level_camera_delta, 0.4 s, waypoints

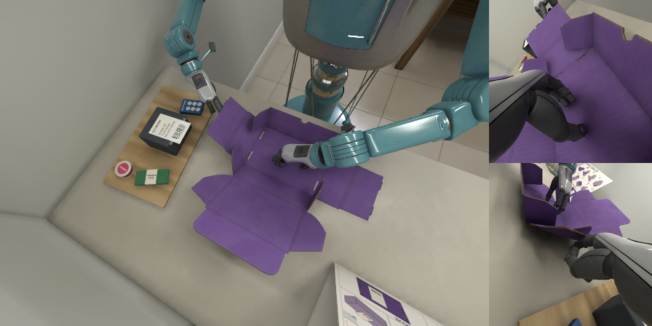R -158 610 433, 11 98 -14, 37 -17 -91, 0, tips 33 78 95, 28 110 122, 5 41 64. L 83 640 245, 0 100 0, 95 0 -31, 45, tips 15 -18 124, 21 -77 125, 4 -78 125. Base. Camera 657, -10 93 37, 99 10 0

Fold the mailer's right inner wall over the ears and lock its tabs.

R500500499500500500500t500500501i500500500m500500500 L521404448501517499502t500502500i500499501m500500500
